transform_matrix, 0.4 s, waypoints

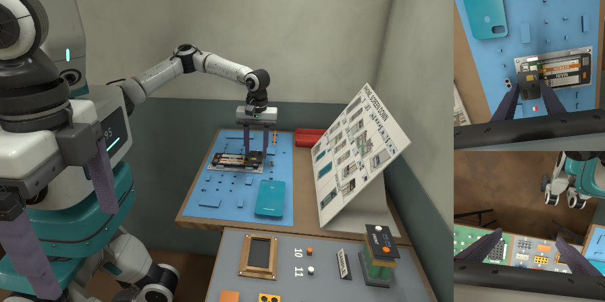R 292 -330 285, 0 0 -100, 0 100 0, 128. L 474 340 39, 0 1 -100, -100 4 0, 48. Base. Camera 522 -582 568, -14 86 -49, 99 14 -3
right matrix: -1.000 0.001 0.000 0.292 0.001 1.000 0.001 -0.330 0.000 0.001 -1.000 0.285; gripper: 0.128
left matrix: -0.043 -0.999 -0.001 0.474 -0.999 0.043 0.009 0.340 -0.009 0.001 -1.000 0.039; gripper: 0.048
base: 0.000 0.000 0.000

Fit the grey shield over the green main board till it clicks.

left matrix: -0.042 -0.999 -0.003 0.463 -0.999 0.042 0.002 0.322 -0.002 0.004 -1.000 0.037; gripper: 0.047
